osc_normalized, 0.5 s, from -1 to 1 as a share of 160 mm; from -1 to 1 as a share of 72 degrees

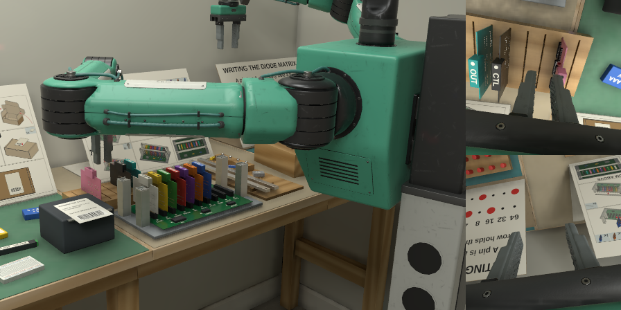R 684 -362 347, 0 -1 -100, 21 98 -1, 50. L 630 218 121, 0 0 -100, 24 97 1, 18. Base. Camera -395 1143 549, 55 -79 -29, -82 -58 3

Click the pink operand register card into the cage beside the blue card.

[0.000, 0.000, 0.000, 0.000, 0.000, 0.000, 0.08, 0.104, 0.095, -0.012, 0.005, 0.002, -0.007, 0.68, 0.000, 0.000, 0.000]
